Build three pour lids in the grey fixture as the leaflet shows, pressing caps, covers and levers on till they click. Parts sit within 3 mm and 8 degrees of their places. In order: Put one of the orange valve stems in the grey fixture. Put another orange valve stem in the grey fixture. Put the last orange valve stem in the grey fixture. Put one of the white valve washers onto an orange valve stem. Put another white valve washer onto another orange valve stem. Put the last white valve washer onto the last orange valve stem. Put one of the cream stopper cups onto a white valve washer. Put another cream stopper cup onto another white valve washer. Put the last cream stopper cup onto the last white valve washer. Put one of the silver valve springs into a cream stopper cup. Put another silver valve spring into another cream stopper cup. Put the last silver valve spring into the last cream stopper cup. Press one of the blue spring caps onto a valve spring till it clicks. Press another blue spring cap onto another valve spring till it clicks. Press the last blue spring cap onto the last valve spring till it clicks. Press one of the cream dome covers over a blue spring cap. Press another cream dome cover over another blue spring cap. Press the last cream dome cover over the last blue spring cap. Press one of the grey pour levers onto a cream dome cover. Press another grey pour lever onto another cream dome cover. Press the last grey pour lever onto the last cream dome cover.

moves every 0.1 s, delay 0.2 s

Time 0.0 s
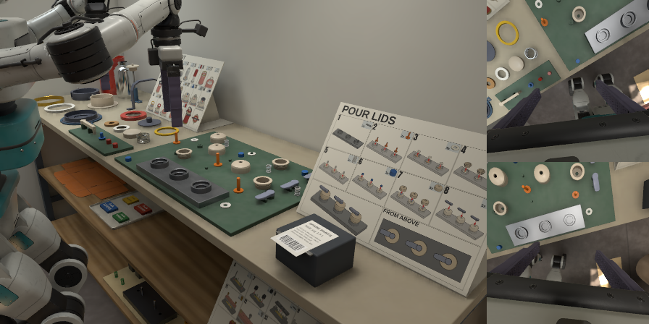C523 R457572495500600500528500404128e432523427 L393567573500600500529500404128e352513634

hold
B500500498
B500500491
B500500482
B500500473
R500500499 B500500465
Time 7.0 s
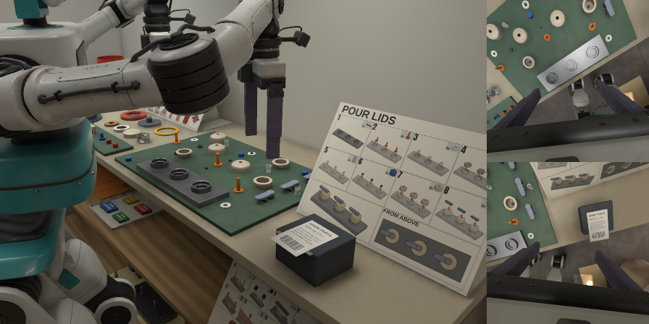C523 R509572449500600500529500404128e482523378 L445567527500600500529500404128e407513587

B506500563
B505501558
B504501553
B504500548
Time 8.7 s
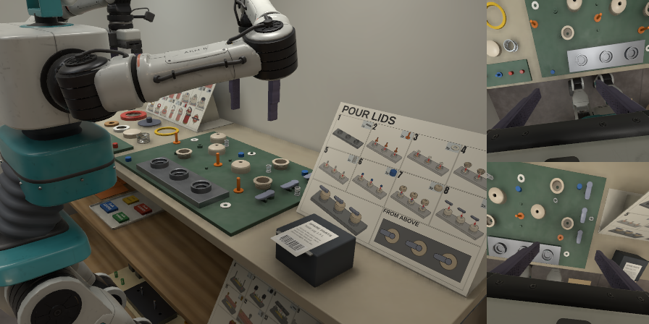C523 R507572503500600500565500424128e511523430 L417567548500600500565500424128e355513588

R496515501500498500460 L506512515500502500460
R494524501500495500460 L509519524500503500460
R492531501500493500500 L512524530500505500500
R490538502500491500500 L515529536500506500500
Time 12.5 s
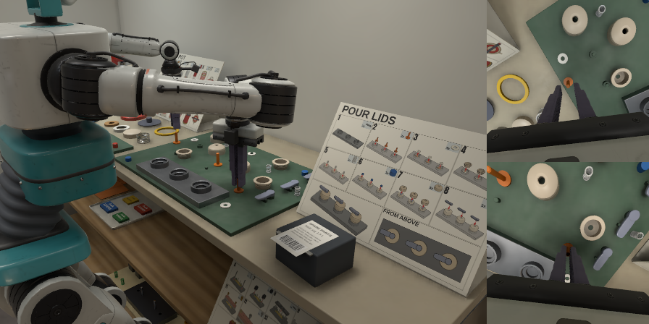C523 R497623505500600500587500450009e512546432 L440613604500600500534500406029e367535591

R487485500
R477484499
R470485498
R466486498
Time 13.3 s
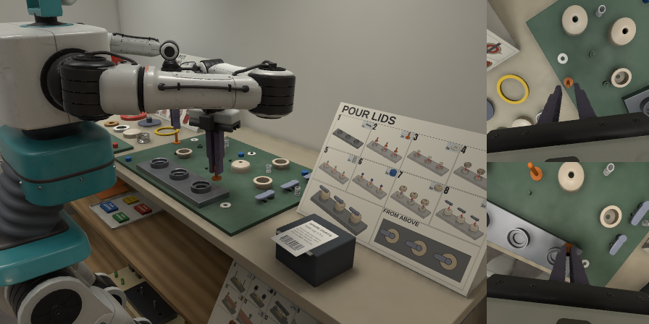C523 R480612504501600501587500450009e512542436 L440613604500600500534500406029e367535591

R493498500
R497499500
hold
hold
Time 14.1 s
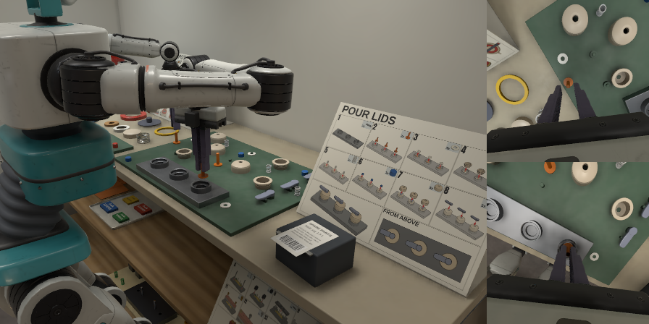C523 R473610503500600500587500450009e511542438 L440614604500600500534500406029e367536591

R499516498 L500518500
R500513499 L500512500
R500507500 L499506500
hold
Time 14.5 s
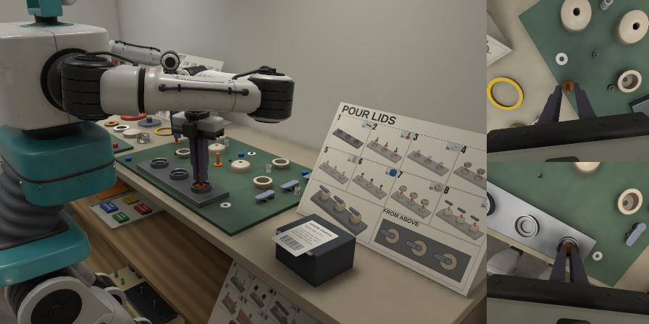C523 R471617500500600500587500450009e511545436 L440622604500600500534500406029e368539591

L500500500
hold
R500500500500500500519 L501500500500500500478
hold
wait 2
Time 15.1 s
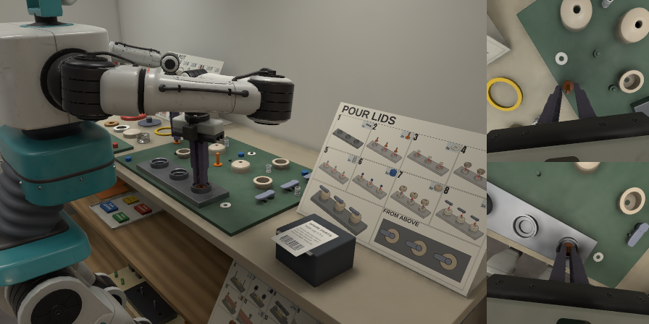C523 R471618500500600500587500450009e511546436 L440623604500600500534500406029e368540591

hold
hold
R500499500 L500498499
R500491500 L500493497
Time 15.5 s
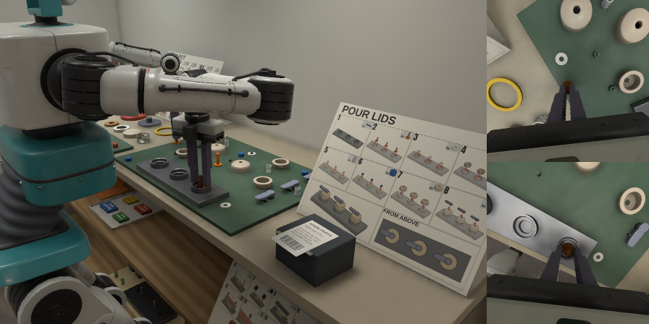C523 R471618500500600500587500450028e511546436 L440623604500600500534500406009e368540591

R500484502 L500488493
R502481512 L500487482
R504483524 L500489471
R506490538 L501491462e498493501
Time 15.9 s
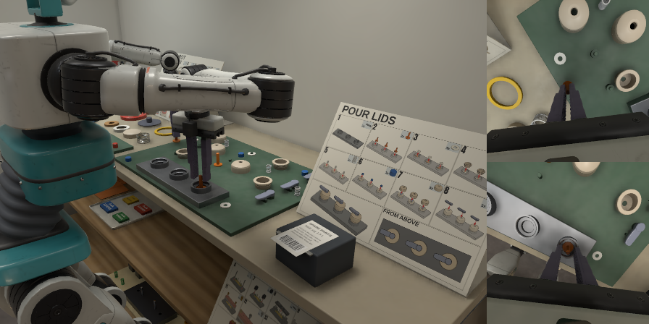C523 R472615500500600501587500450028e511544436 L440620603500600500534500406009e367539591

R507498547 L501493456e500494500
R508502551 L501494453e505494499
R508504551e483500538 L501493453
R508504551e480498538 L500493452
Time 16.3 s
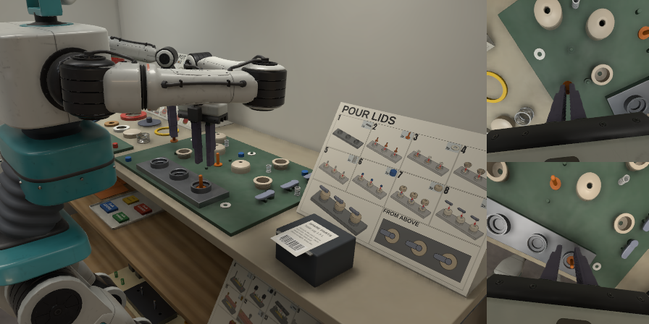C523 R474610515500600500587500450028e508542448 L440616587500600501534500406009e366536591

R509503551 L501493452
R508504546501500500500 L501495453
R507504540 L501494454
R505503530 L500494459
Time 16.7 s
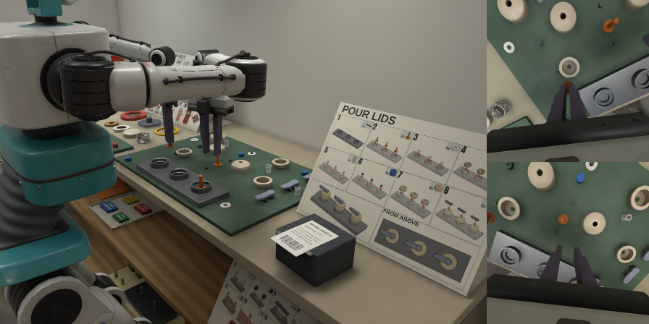C523 R478611537500600499587500450028e500542466 L440613566500600501534501406009e370533591

R503502520 L500495466
R502501510 L501497475
L501498482
R501501501 L500499491
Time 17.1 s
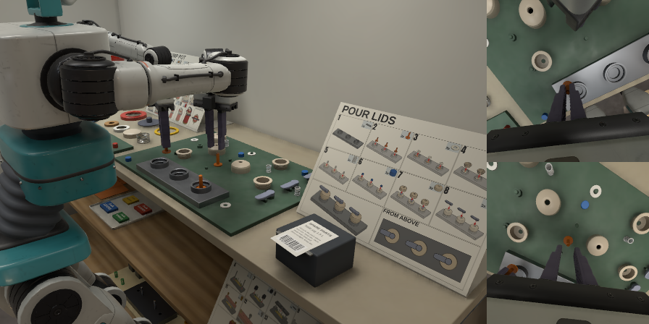C523 R480612550499600499586500450028e491542476 L440611548500600501534501406009e378533589

hold
L500500500
hold
L499500499
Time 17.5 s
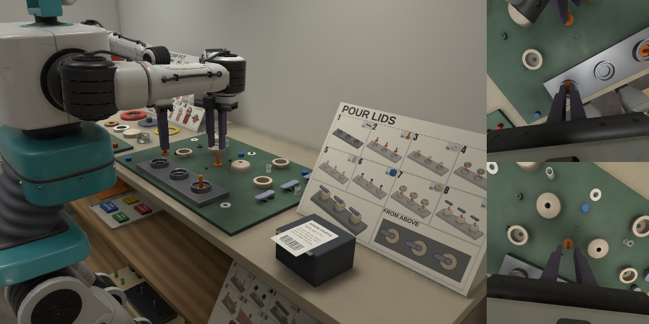C523 R480613551500600500587500450028e490542477 L441610544500600501534501406009e381533588

R501506500 L493503498
R501512500 L487507496
R500517500 L488512496
R500519500 L493516497
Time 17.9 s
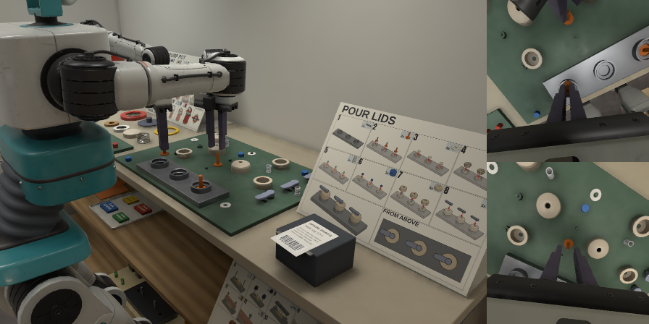C523 R480614551500600500587500450028e490543477 L439610543500600500534500406009e380533588

R500517500 L497516499
R501512501 L499513500
R500506500 L500507500
R500502500
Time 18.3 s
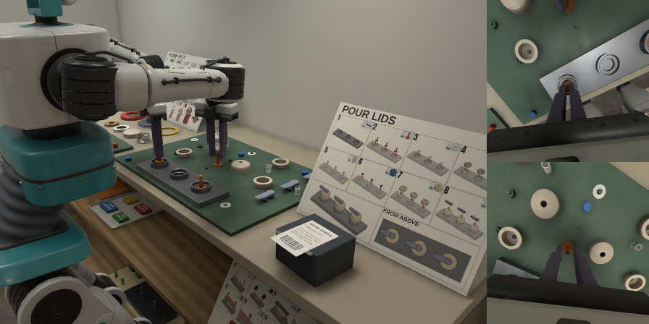C523 R480621551500600500587500450028e490546477 L436617542500600500534500406009e379536589

L500500500
hold
R500500500500500500479 L500500500500500500529
hold
hold
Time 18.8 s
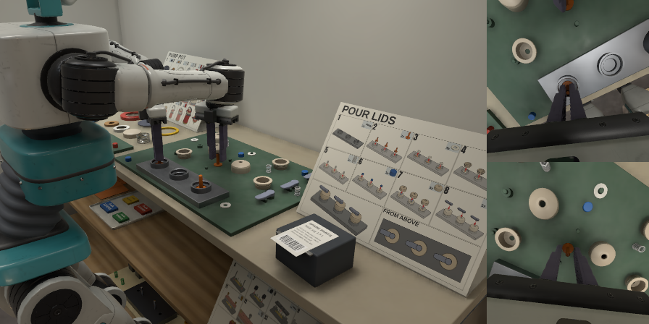C523 R481623551500600500587500450028e489547477 L436618542500600500534500406009e379537589

hold
hold
hold
L500499500
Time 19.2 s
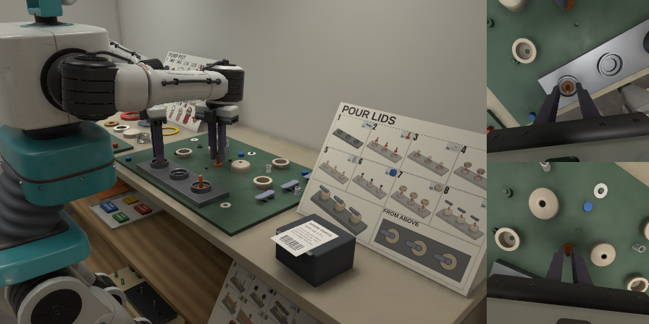C523 R481623551500600500587500450009e489547477 L436618542500600500534500406038e379537589

L500492500
L501484502
L503482511
R499499499 L506484522
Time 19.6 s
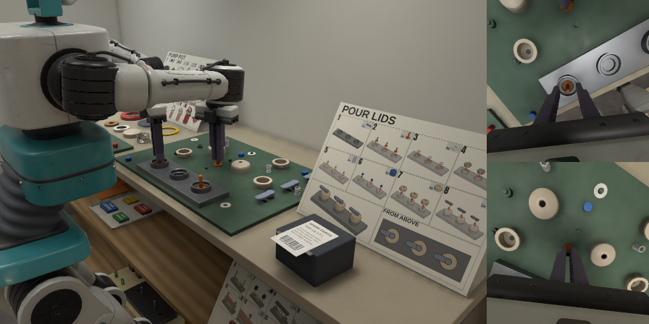C523 R481623551500600500587500450009e489547477 L436616542500600500534500406038e379536589

R497492497 L510492534
R494486493 L512501544
R485484483 L513506548e490500502
R475485473 L514507549
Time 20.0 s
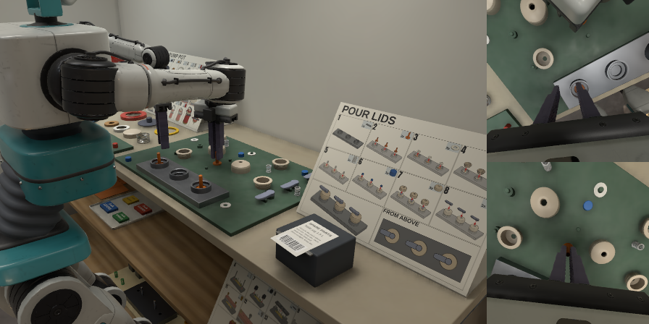C523 R480621550500600500586500450009e490547477 L439611553500600500534500406038e375534590

R469486466 L514507548
R466487463 L513507548
R468488464 L513508548
R472490468 L514508548
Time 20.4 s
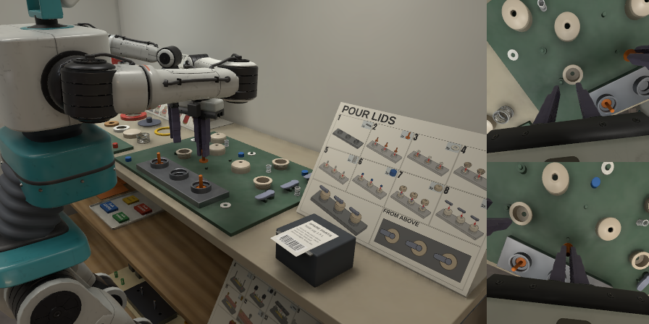C523 R468614538500600501587500450009e497544470 L445614575500600499534499406038e373535590

R478493476 L514508548e514503497
R485495484 L514507547e517501496
R492498492 L512507542
R497500497 L510506536
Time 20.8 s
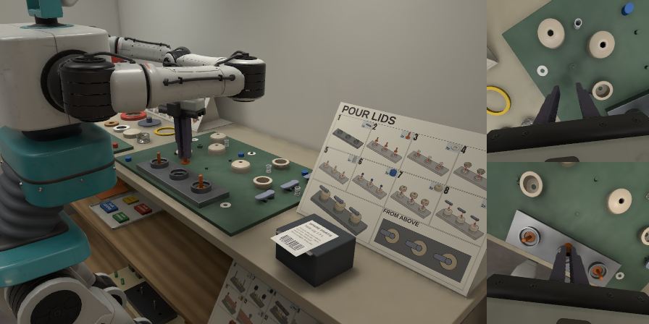C523 R457610526500600501586500450009e500542465 L451617596500600499534499406038e377537589

L508504527
L506503518
L504502509
hold
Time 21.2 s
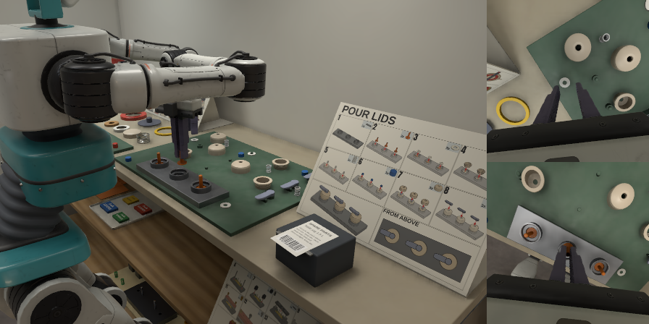C523 R456610525500600500586500450009e501542464 L455619610500600499534499406038e384540587

hold
hold
R497503493 L499509500
R494507488 L499518500
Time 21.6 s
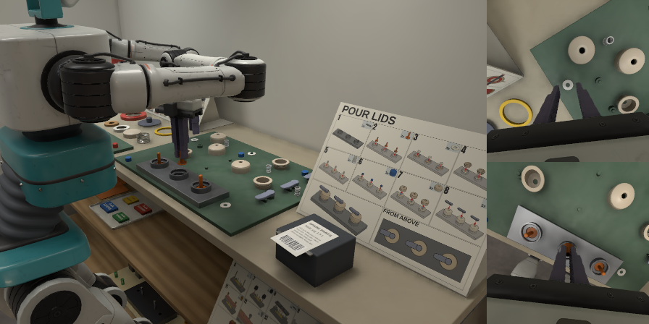C523 R456610525500600500586500450009e501542464 L456620611500600500534500406038e386540586

R495512489 L499520500
R497516494 L500517500
R499516498 L500510500
R500513499
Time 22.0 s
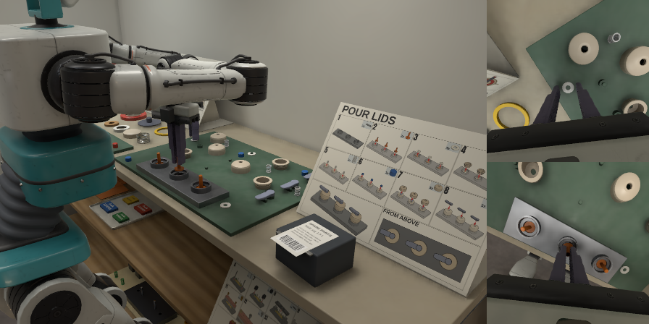C523 R454614521500600500587500450009e501543463 L456626611500600500534500406038e386543586

R500507500
hold
hold
hold
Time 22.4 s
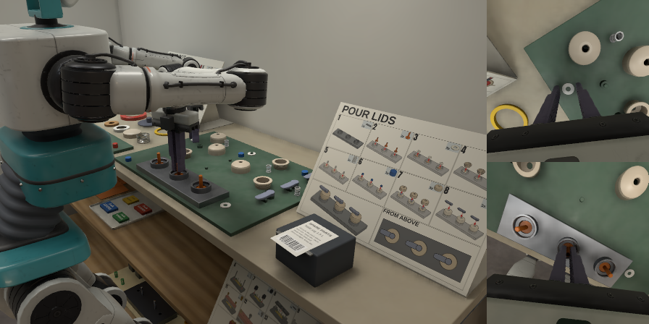C523 R454618521500600500587500450009e501546462 L456628611500600500534500406038e387545586

R500500500500500500529 L500501500500500500481
hold
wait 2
L500501500
hold
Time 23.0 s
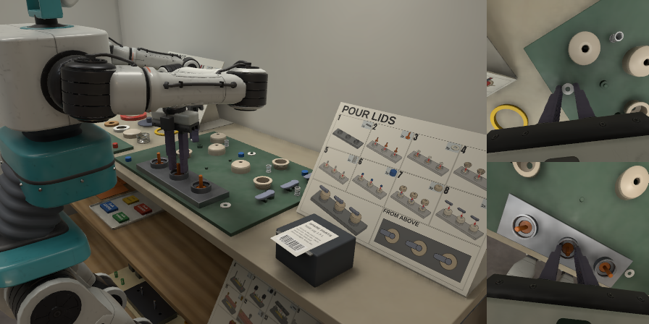C523 R454618521500600500587500450038e501546462 L456628611500600500534500406026e387545586

R500496500 L500497498
R500488500 L499490494
R503482497500503500500 L497484485
R509481490500509500500 L493484472e485487507
R516485483500516500500 L491486461e482487506
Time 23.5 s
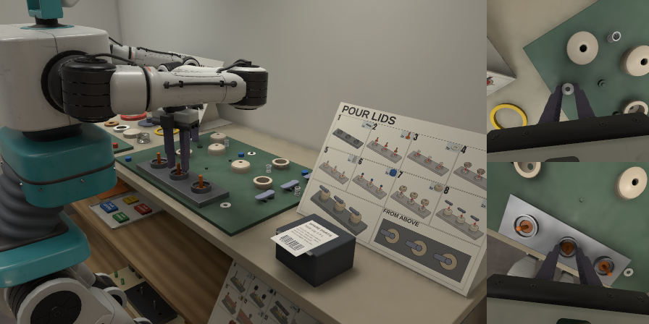C523 R454616521500600500587500450038e502545462 L456626610500600500534500406026e386544586

R520492479500521500500 L490487453
R521500478499525500500 L490488449
R521503478499526500500 L489490449
R520501479500526500500 L489488449e495492502
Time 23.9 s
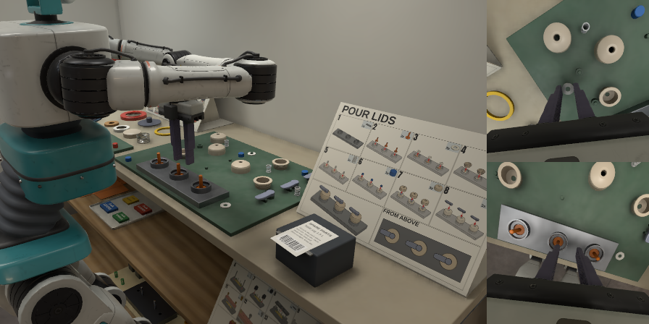C523 R460609514500600501573501432038e506541454 L452619594500600501534501406026e378538589

R519502479500526500500 L489488448e498490500
R519502480499526500500 L489488448
R519502480499526500500 L489488448
R519502480499526500500 L490488451
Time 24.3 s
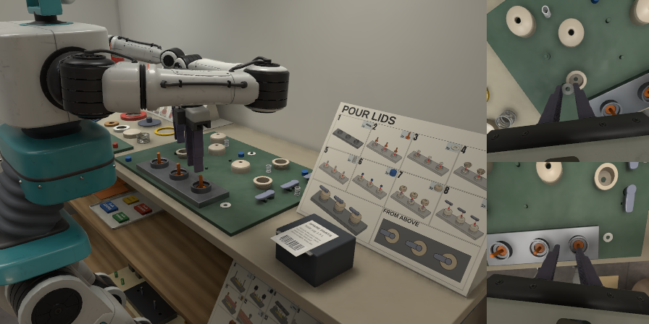C523 R469611505500600501541501409038e510542442 L447615572501600501534501406026e375535590

R519503480500526500500 L492490456
R519503480500525500500 L493493465
R520505479500525500500 L495495475
R520508479499525500500 L497496485e504495499
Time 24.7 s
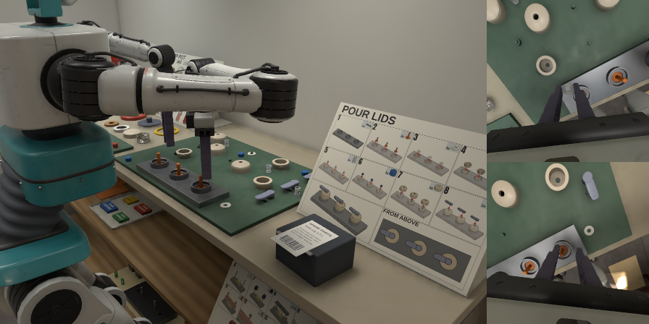C523 R477612496500600500502500400038e513543429 L442610551500600501534501406026e378533589

R519512480499525500500
R515514484500521500500 L500500499
R509515491500516500500
R504511496500510500500
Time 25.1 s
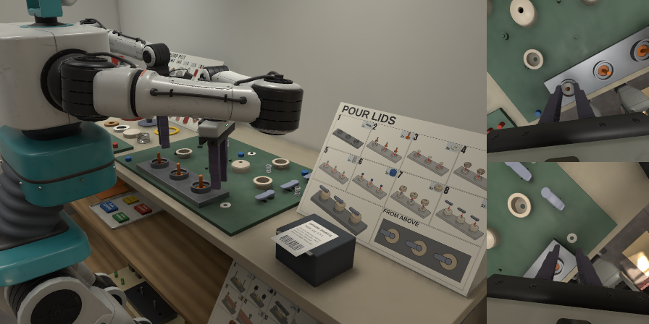C523 R485615487500600500464500407038e513544417 L441608544500600500534500406026e381532588

R501505499
hold
hold
R501509500 L493503498
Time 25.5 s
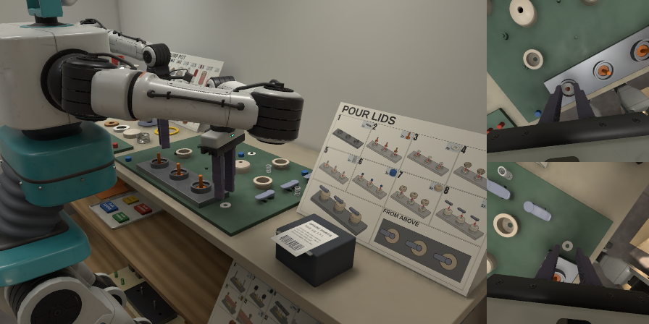C523 R488620484500600500450500414038e512546413 L441608544500600500534500406026e381532588

R501518500 L487507495
R500520500 L488511495
R501516500 L492515497
R501510500 L496516499
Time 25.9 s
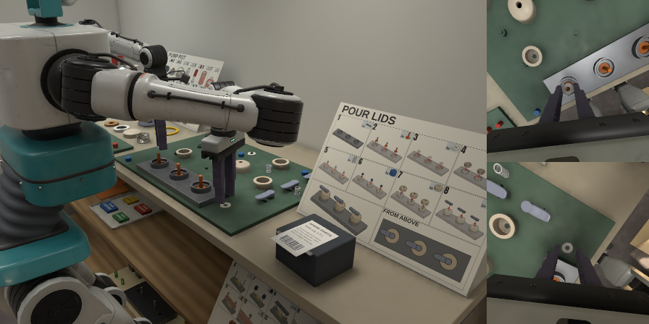C523 R488622484500600500450500413038e512548413 L439609543500600500534500406026e379532588

L499515499
L500514500
L500513500
L500507500
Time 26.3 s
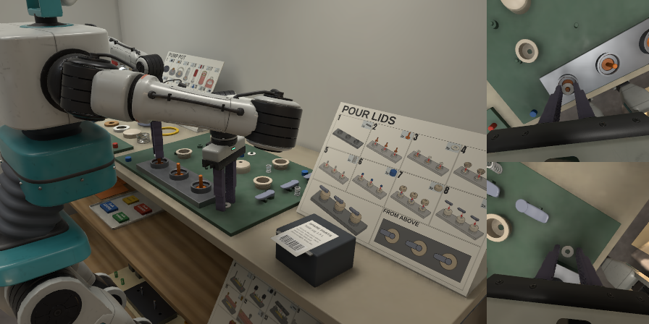C523 R488628484500600500450500413038e511550413 L436616542500600500534500406026e379536589

hold
L500500500
hold
R500501500500500500481 L500500500500500500512
hold
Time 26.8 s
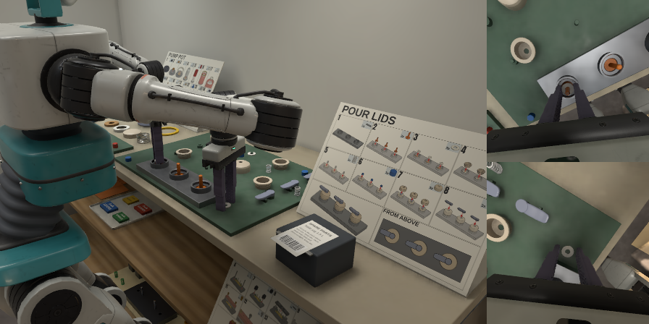C523 R488628484500600500450500413038e511550413 L436620542500600500534500406026e379538589

hold
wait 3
R500499500 L500499500
R499494500500499500500 L501492500
R499486502500497500500e502490501 L502484501
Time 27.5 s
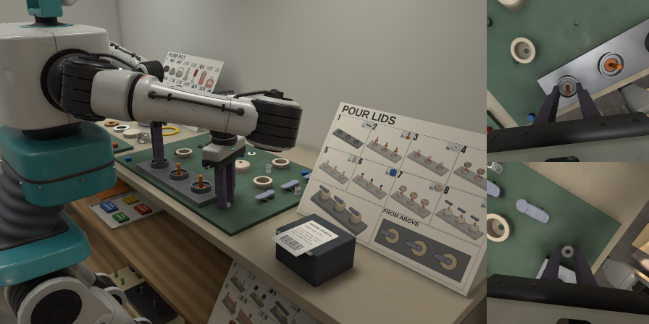C523 R488628484500600500450500413027e511550413 L436620542500600500534500406038e379538589

R495478506500491500500 L508479504500500499500
R490474512500485500500 L517479509501500498500
R486475518499480500500 L531489514501500497500e512492496
R483478523499477500500 L541499519502500495500e516498495
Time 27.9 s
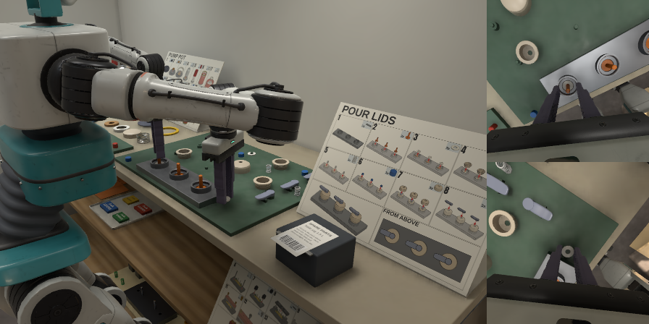C523 R487622485500600500456500410027e512547415 L437614543501600500534500406038e379535589

R482481524500479500500 L545505521502500494500e516503495
R483483521500482500500 L545506521503500493500e517505494
R487487516501487500500 L545507521503500493500e518506493
R492492511501492500500 L545507521503500492500e517507493
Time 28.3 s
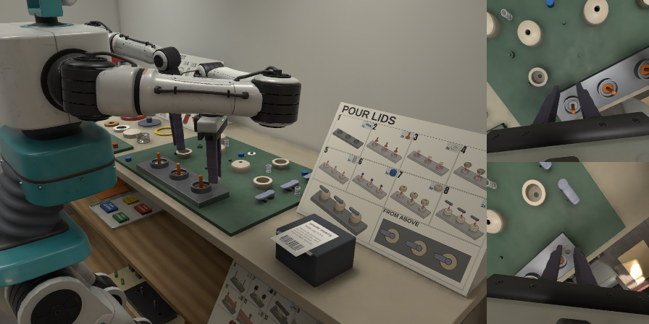C523 R481613493500600499482499402027e513543427 L451611549506600502534500406038e385534587

R496496506500496501500 L545507521503500492500e517507492
L546507521503500492500e519506491
L546507521503500492500
R500500500 L546507521503500492500
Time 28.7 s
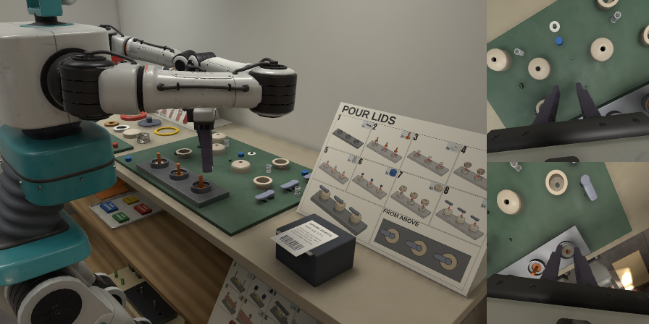C523 R476608500500600500500500400027e512541434 L473614559517598506534500406038e393536583

L545507521503500492500
L544507520503500493500
L540506518503500494500
L534505516503500494500
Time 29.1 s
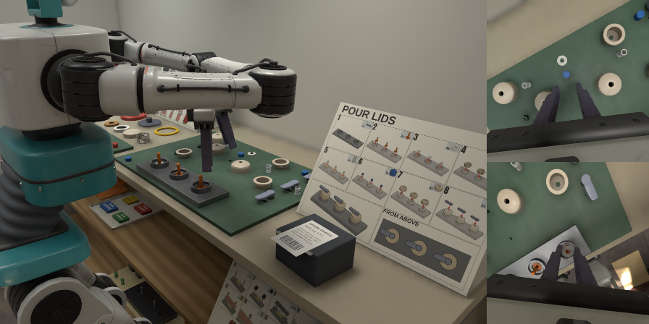C523 R476608500500600500500500400027e512541434 L493617568527596509534500406038e402540577

L526504512
L518503508501500497500
L509502504
hold
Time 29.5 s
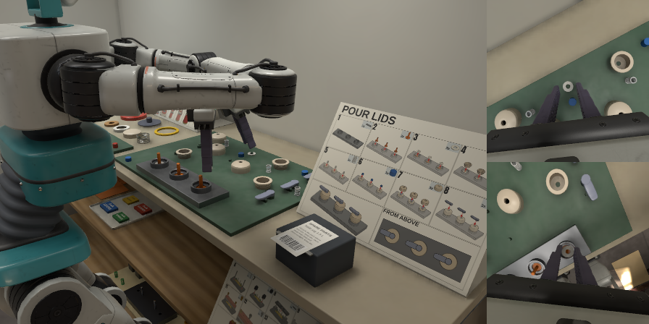C523 R476608500500600500500500400027e512541434 L508619575533593512534500406038e411545570

L501500500
hold
hold
R494503500 L500508500e500500499
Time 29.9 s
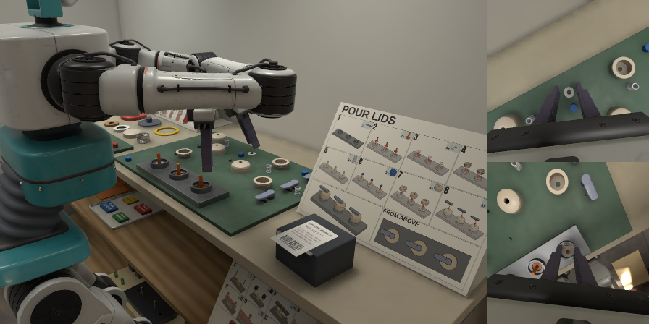C523 R476608500500600500500500400027e512541434 L510620576535593513534500406038e412546568

R488507500 L499515500
R489512500 L500517500
R493515500 L500515501
R496516500 L500509500
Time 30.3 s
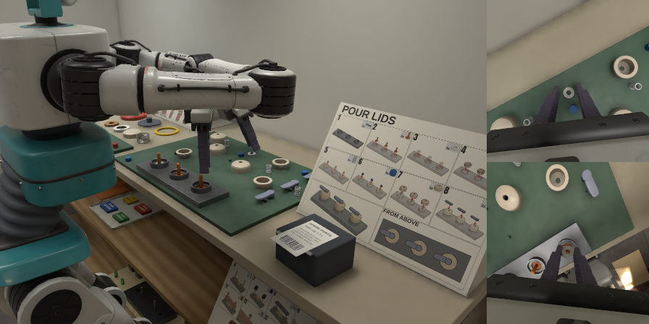C523 R474610500500600500500500400027e512542435 L510623575535593513534500406038e413546568

R498515499
R500514500
R501512500
hold
